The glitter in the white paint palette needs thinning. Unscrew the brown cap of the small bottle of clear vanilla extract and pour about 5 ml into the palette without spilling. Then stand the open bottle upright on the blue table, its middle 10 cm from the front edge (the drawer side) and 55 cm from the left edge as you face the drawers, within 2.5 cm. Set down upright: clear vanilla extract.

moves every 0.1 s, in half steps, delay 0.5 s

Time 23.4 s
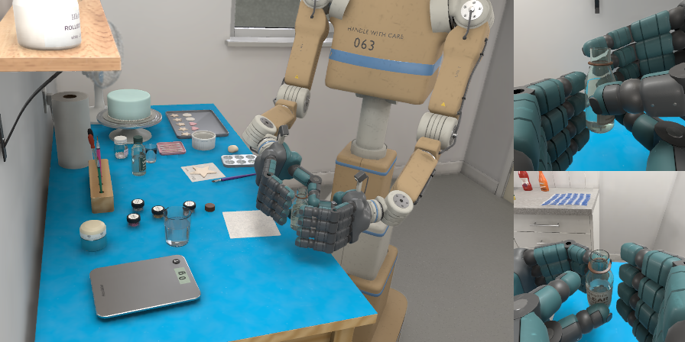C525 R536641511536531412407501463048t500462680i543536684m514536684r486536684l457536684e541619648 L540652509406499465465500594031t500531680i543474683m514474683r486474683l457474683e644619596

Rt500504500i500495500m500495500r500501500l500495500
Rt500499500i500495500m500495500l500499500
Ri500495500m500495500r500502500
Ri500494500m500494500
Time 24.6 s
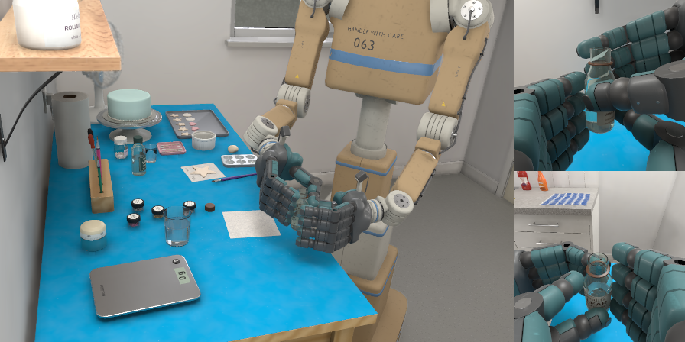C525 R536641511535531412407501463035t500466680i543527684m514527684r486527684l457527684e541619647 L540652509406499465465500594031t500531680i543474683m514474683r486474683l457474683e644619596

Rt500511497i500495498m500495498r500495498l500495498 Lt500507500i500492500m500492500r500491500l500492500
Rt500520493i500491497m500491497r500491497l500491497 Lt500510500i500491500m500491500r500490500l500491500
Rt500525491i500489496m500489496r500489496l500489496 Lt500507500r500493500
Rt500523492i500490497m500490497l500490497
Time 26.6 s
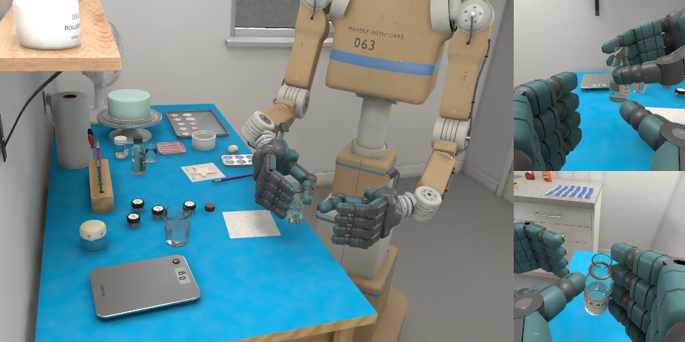C525 R533643524535534413409491459030t500469679i543525683m514525683r486525683l457525683e541623660 L562652517406500465465500594053t500541681i543462683m514462683r486462683l457462683e661626610

R478506589505470538500
R479504585507470538500
R479502584507468536500
R479504582507466534500
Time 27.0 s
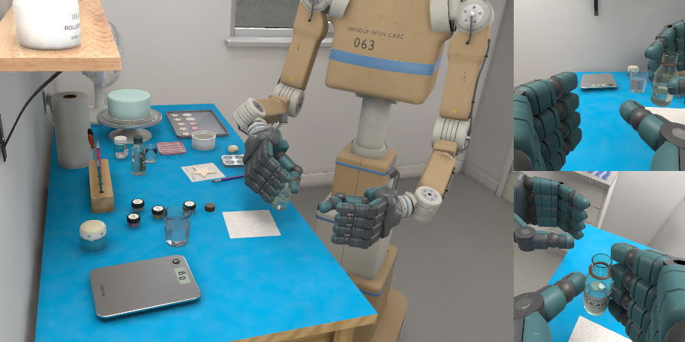C525 R528644545537546419422468446030t500469679i543525683m514525683r486525683l457525683e535626675 L561652517406500466466500594053t500541681i543462683m514462683r486462683l457462683e660626610

R480504578508466532500
R483504576510466533500
R483504576510464531500
R483504576511464529500
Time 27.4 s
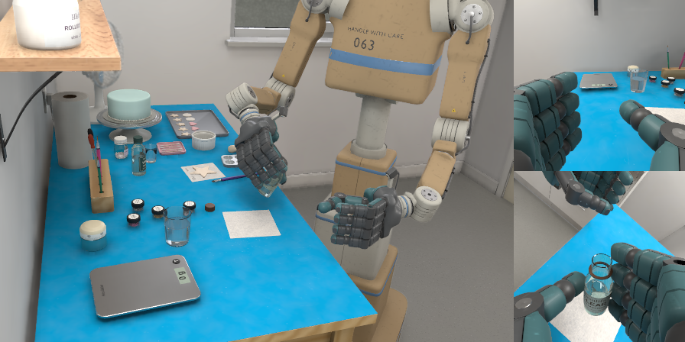C525 R523646564538560430447452430030t500469679i543525683m514525683r486525683l457525683e527624687 L561652517406500466466500594053t500541681i543462683m514462683r486462683l457462683e660626609

R483504576513462529500
R483504576513462527500
R481506576514462523500
R482506578514462521500
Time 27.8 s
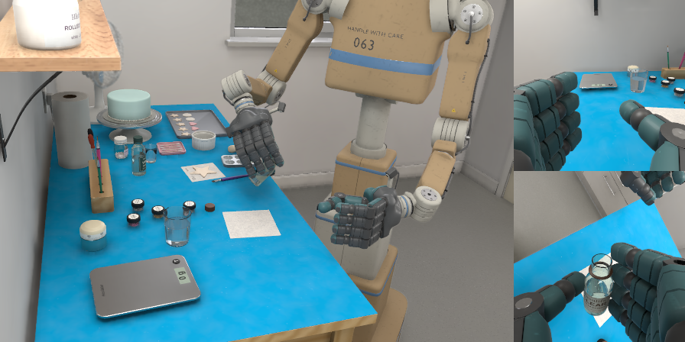C525 R518648581538573443479447418030t500469679i543525683m514525683r486525683l457525683e520620695 L561652517406500466466500594053t500541681i543462683m514462683r486462683l457462683e660626609

R482508580516462520500
R481510584517462518500t500520494m500488496
R481512586518462514500
R479514592518462514500
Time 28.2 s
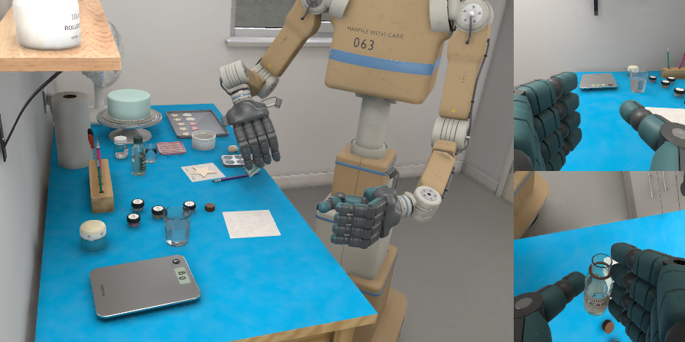C525 R514650598535585460513453413030t500469679i543525683m514525683r486525683l457525683e513616701 L561652517406500466466500594053t500541681i543462683m514462683r486462683l457462683e660626609

R479518592518464514500
R481522586514468511500
R483524574511476508500
R489526557507484507500
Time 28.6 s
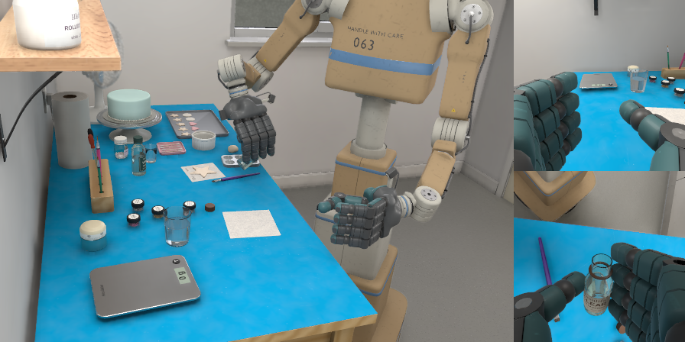C525 R510653616531593479543466416030t500469679i543525683m514525683r486525683l457525683e509612708 L561652517406500466466500594053t500541681i543462683m514462683r486462683l457462683e660626609

R494526540505488505500
R498520520
R500512508502498502500
R502504502
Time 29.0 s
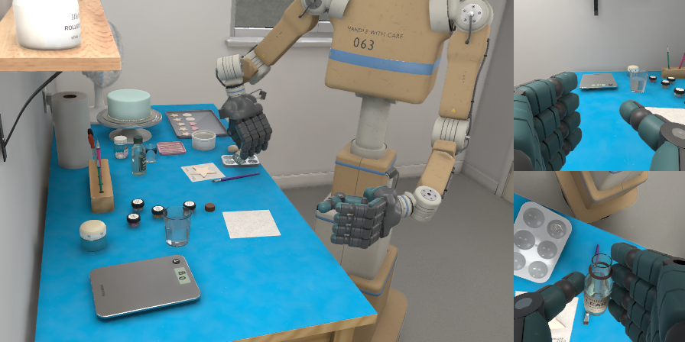C525 R505658635526596496566480427030t500469679i543525683m514525683r486525683l457525683e508608717 L561652517406500466466500594053t500541681i543462683m514462683r486462683l457462683e660626609

hold
hold
hold
hold
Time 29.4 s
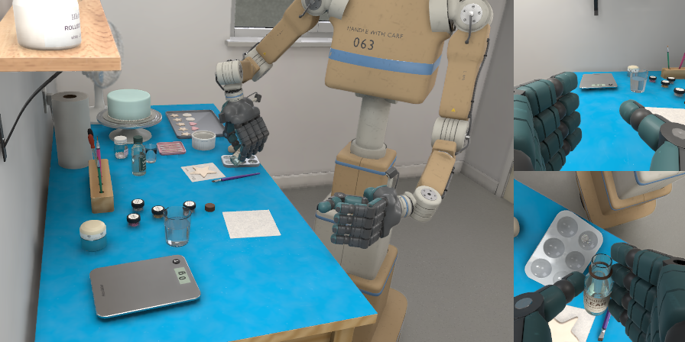C525 R503663642524597501571483432030t500469679i543525683m514525683r486525683l457525683e511608720 L561652517406500465465500594053t500541681i543462683m514462683r486462683l457462683e660626609

hold
R502498498 L502498498
hold
hold
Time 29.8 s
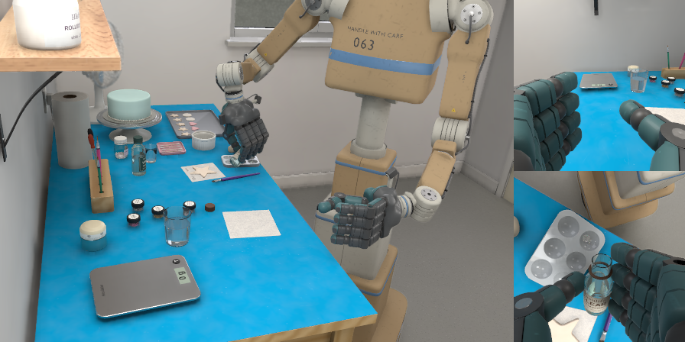C525 R503664642523597501571484432030t500469679i543525683m514525683r486525683l457525683e511609720 L561652517406500465465500594053t500541681i543462683m514462683r486462683l457462683e660626609

R502496500
hold
R502498502498500502500
R501500504491500504500
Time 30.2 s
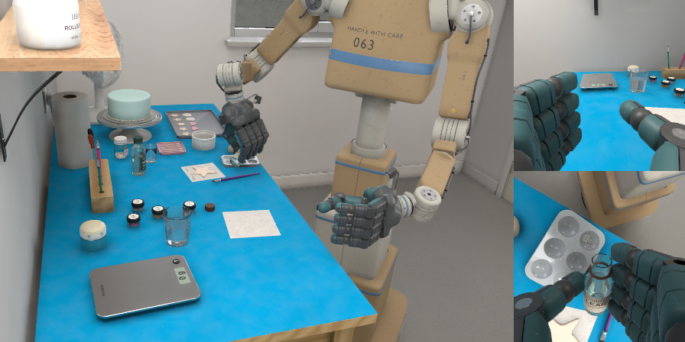C525 R503664642523597501571484432030t500469679i543525683m514525683r486525683l457525683e511609720 L561652517406500465465500594053t500541681i543462683m514462683r486462683l457462683e660626609

R502504509484500507500
R502510511480500510500
R502512511475500513500
R504512509472500517500
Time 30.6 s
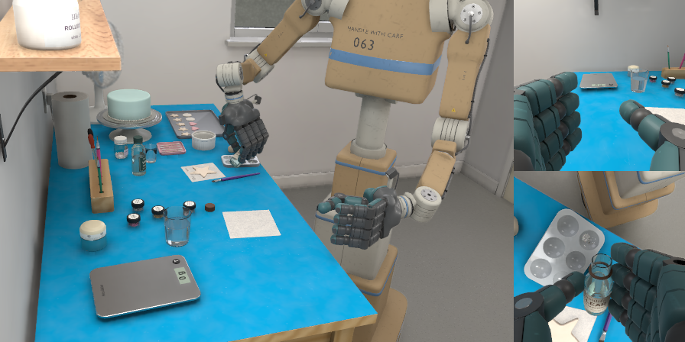C525 R503664642523597501571484432030t500469679i543525683m514525683r486525683l457525683e511609720 L561652517406500465465500594053t500541681i543462683m514462683r486462683l457462683e660626609

R504512509474500519500
R505514505476500520500
R505512503478500518500
R504504503483500513500t500522493i500490497m500490497r500490497
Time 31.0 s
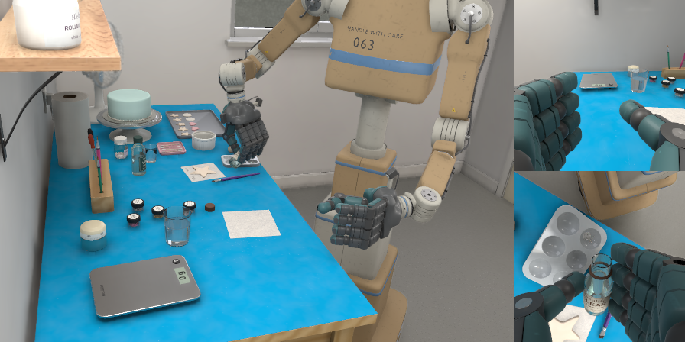C525 R503666643517598489572480434030t500469679i543525683m514525683r486525683l457525683e514604732 L561652517406500466466500594053t500541681i543462683m514462683r486462683l457462683e660626609

R504498503490500508500
R502496502495500505500
hold
hold
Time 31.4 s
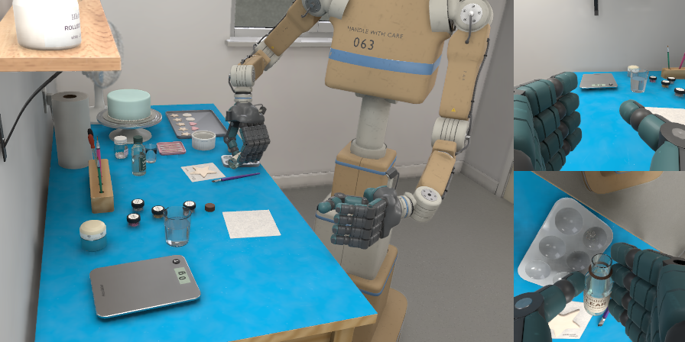C525 R503670644504596471575478438030t500469679i543525683m514525683r486525683l457525683e524602743 L561652517406500466466500594053t500541681i543462683m514462683r486462683l457462683e660626609

R504496501
R504496501500500502500
hold
hold
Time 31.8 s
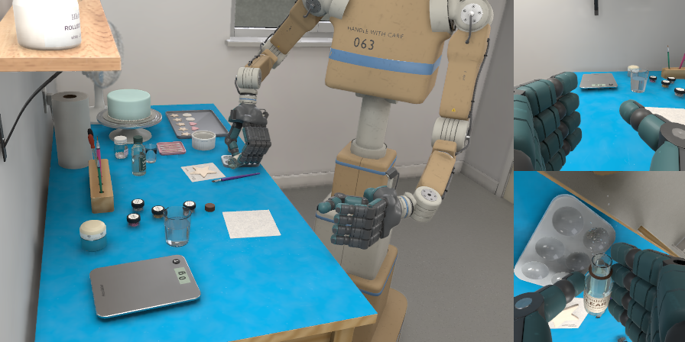C525 R503670644499594465577478440030t500469679i543525683m514525683r486525683l457525683e527601746 L561652517406500465465500594053t500541681i543462683m514462683r486462683l457462683e660626609

R502496500498500500500
hold
hold
R504496503500500502500
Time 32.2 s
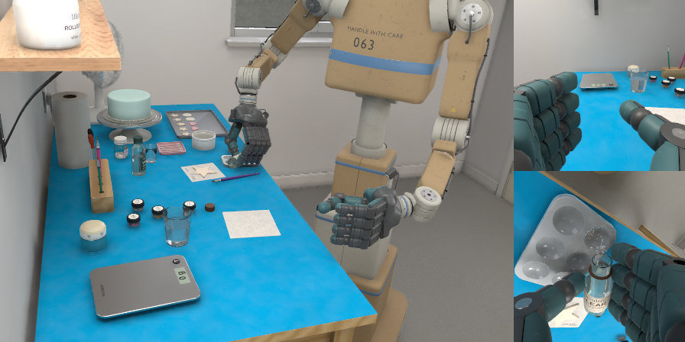C525 R503670644498593464577479440030t500469679i543525683m514525683r486525683l457525683e527601747 L561652517406500465465500594053t500541681i543462683m514462683r486462683l457462683e660626609

R504496501502500498500
R502492498513500488500
R499488496522500480500
R496482497527500477500
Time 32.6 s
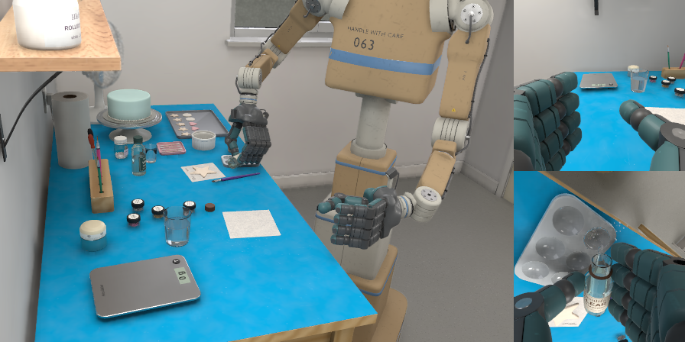C525 R503670644498593464577478440030t500469679i543525683m514525683r486525683l457525683e527600747 L561652517406500465465500594053t500541681i543462683m514462683r486462683l457462683e660626609

R498480498527500477500
R500482500522498482500
R502486500515498487500
hold
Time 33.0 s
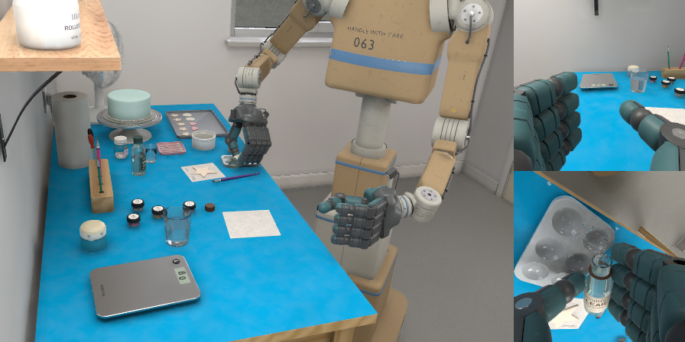C525 R503670644503595469575477438030t500469679i543525683m514525683r486525683l457525683e521601742 L561652517406500465465500594053t500541681i543462683m514462683r486462683l457462683e660626609

hold
hold
hold
hold
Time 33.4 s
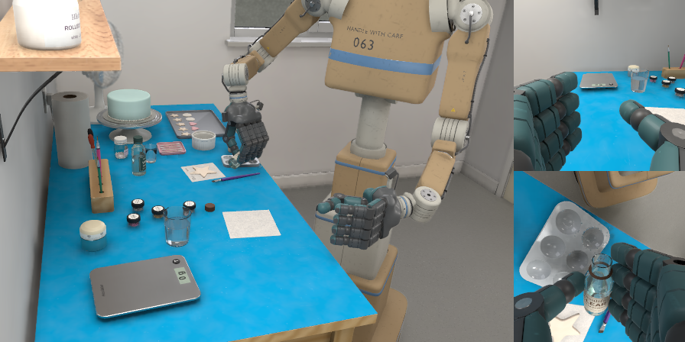C525 R503667644518597486572477435030t500469679i543525683m514525683r486525683l457525683e512603732 L561652516406500465465500594053t500541681i543462683m514462683r486462683l457462683e660626609

hold
hold
hold
hold
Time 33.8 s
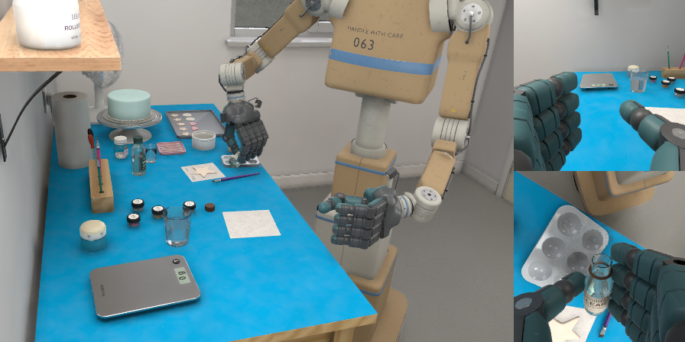C525 R503667644520597488572477435030t500469679i543525683m514525683r486525683l457525683e512603731 L561652517406500465465500594053t500541681i543462683m514462683r486462683l457462683e660626609

hold
hold
hold
hold
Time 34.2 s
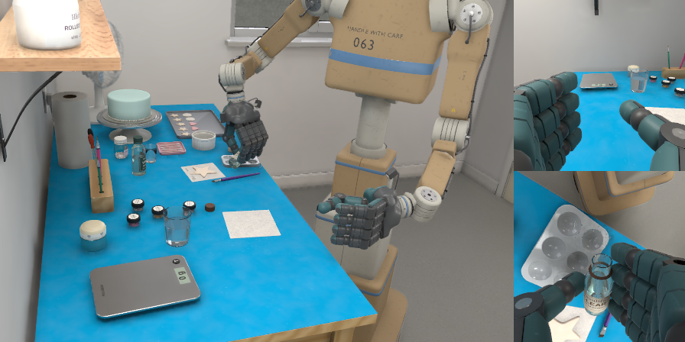C525 R503667644520597488572477435030t500469679i543525683m514525683r486525683l457525683e512603731 L561652517406500465465500594053t500541681i543462683m514462683r486462683l457462683e660626609

hold
hold
hold
hold
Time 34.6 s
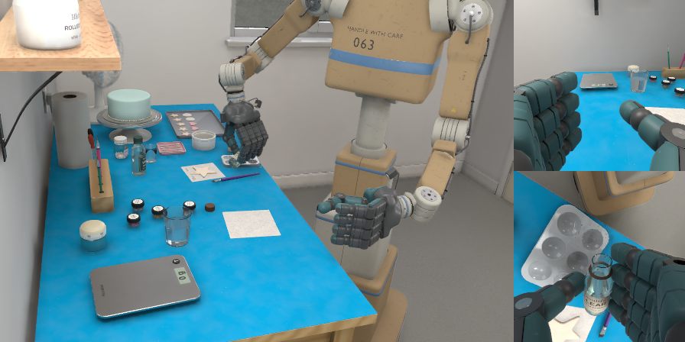C525 R503667644520597488572477435030t500469679i543525683m514525683r486525683l457525683e512603731 L561652517406500465465500594053t500541681i543462683m514462683r486462683l457462683e660626609

hold
hold
hold
hold
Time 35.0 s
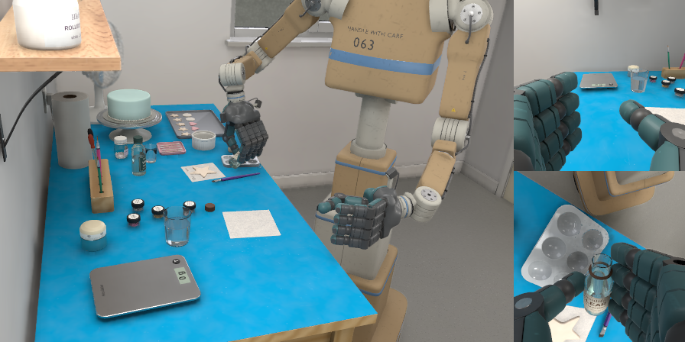C525 R503667644520597488572477435030t500469679i543525683m514525683r486525683l457525683e512603731 L561652517406500465465500594053t500541681i543462683m514462683r486462683l457462683e660626609

hold
hold
hold
hold
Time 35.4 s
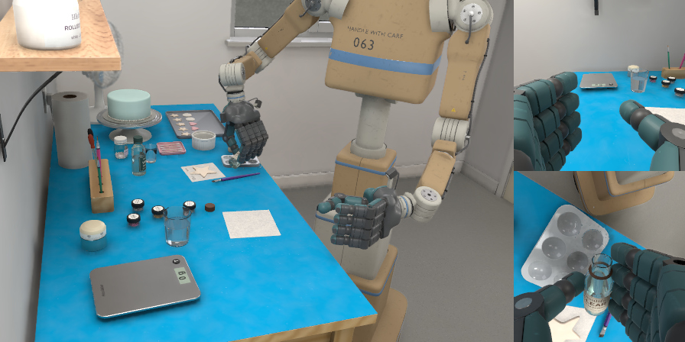C525 R503667644520597488572477435030t500469679i543525683m514525683r486525683l457525683e512603731 L561652517406500465465500594053t500541681i543462683m514462683r486462683l457462683e660626609

hold
hold
hold
hold
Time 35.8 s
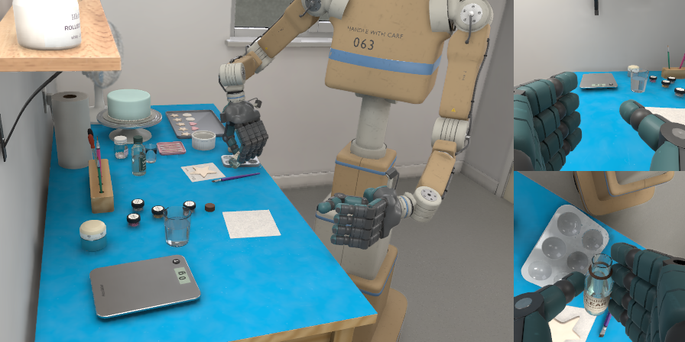C525 R503667644519597488572477435030t500469679i543525683m514525683r486525683l457525683e512603731 L561652517406500465465500594053t500541681i543462683m514462683r486462683l457462683e660626609

hold
hold
hold
hold
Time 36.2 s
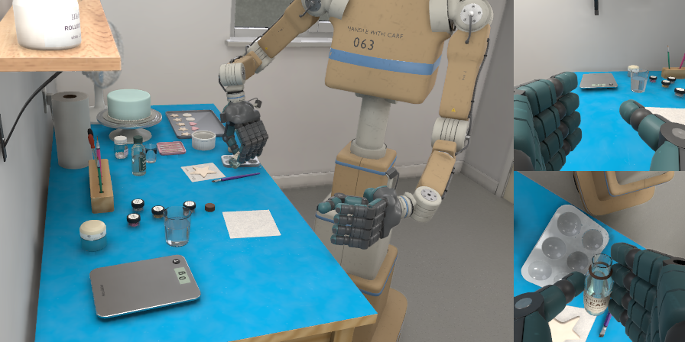C525 R503667644519597488572477435030t500469679i543525683m514525683r486525683l457525683e512603731 L561652517406500465465500594053t500541681i543462683m514462683r486462683l457462683e660626609

hold
hold
hold
hold
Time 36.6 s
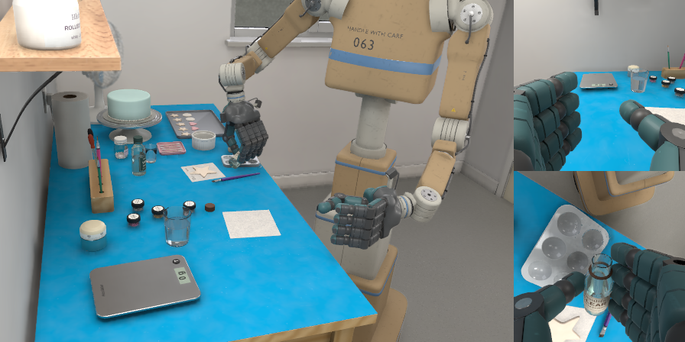C525 R503667644519597488572477435030t500469679i543525683m514525683r486525683l457525683e512603731 L561652517406500465465500594053t500541681i543462683m514462683r486462683l457462683e660626609

hold
hold
hold
hold
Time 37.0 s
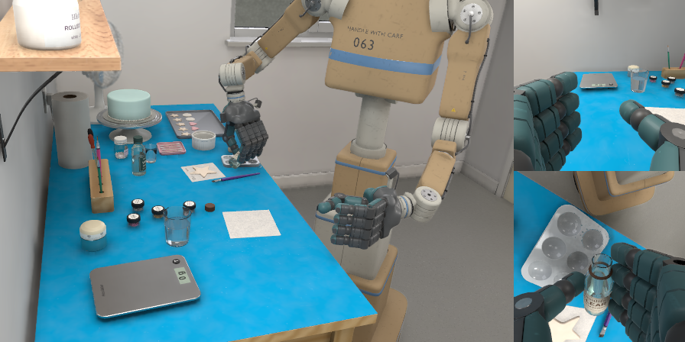C525 R503667644520597488572477435030t500469679i543525683m514525683r486525683l457525683e512603731 L561652517406500465465500594053t500541681i543462683m514462683r486462683l457462683e660626609

R504488501500502498500
R503480496501502494500
R503470486500504488500
R505464475500508480500
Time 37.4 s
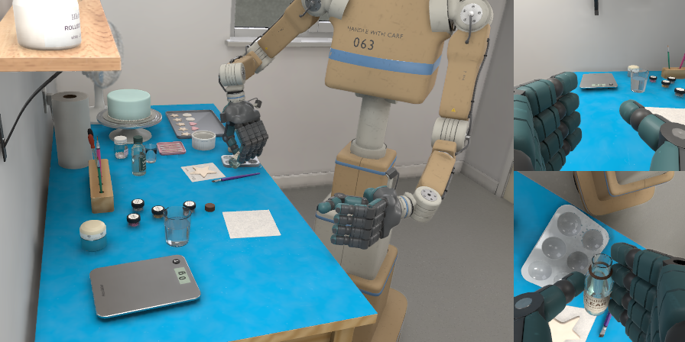C525 R503667644520597488572477435030t500469679i543525683m514525683r486525683l457525683e512603731 L561652517406500465465500594053t500541681i543462683m514462683r486462683l457462683e660626609

R508464463502512472500
R508470453500514467500
R508476453501516465500
R509480455503518464500
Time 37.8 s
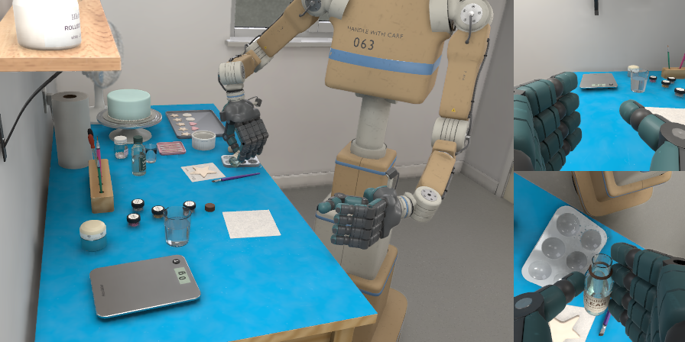C525 R503664643522597488571475434030t500469679i543525683m514525683r486525683l457525683e508601730 L561652517406500465465500594053t500541681i543462683m514462683r486462683l457462683e660626609

R510484459503520464500
R510488459503520466500
R510490461505522466500
R508492461505524466500
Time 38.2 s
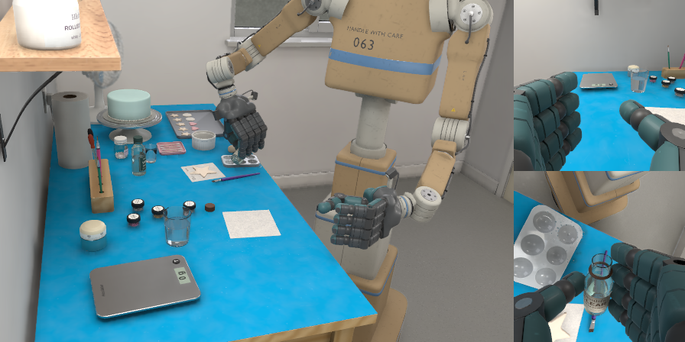C525 R504658634541590486557462427030t500469679i543525683m514525683r486525683l457525683e502601721 L561652517406500465465500594053t500541681i543462683m514462683r486462683l457462683e660626609

R508494459507526467500
R510494459507528467500
R512494460508530469500
R510496461510530469500
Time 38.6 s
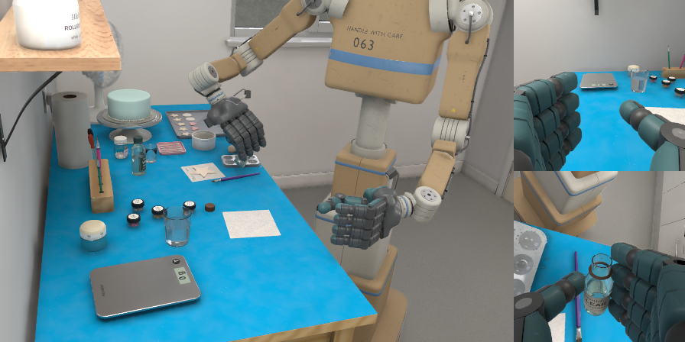C525 R506655625562576480534452419030t500469679i543525683m514525683r486525683l457525683e500604711 L561652517406500465465500594053t500541681i543462683m514462683r486462683l457462683e660626609

R512498460510530469500
R513498458512532472500
R513500456514534472500
R511502453516536473500
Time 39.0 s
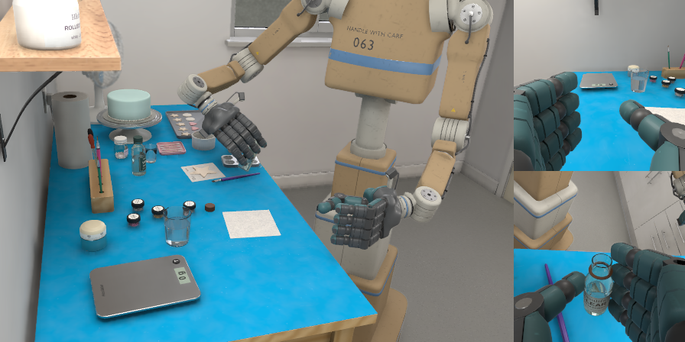C525 R507654616575559470504451413030t500469679i543525683m514525683r486525683l457525683e502607705 L561652517406500465465500594053t500541681i543462683m514462683r486462683l457462683e660626609

R514504450515536475500
R517508448517536477500
R517516446518534479500
R515524448516530483500
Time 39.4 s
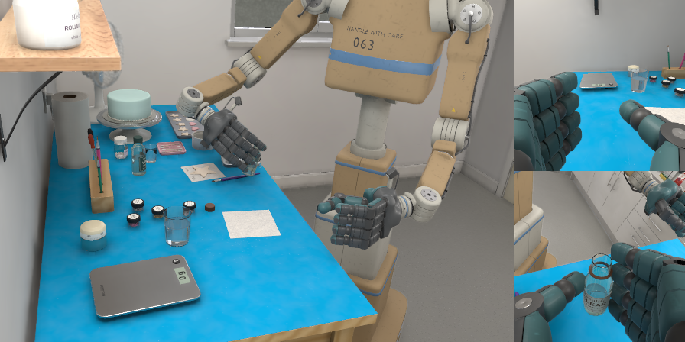C525 R509654606578545457473462411030t500469679i543525683m514525683r486525683l457525683e505611701 L561652517406500465465500594053t500541681i543462683m514462683r486462683l457462683e660626609

R511530464513522488500
R507532483507514493500
R503526496
R504520501
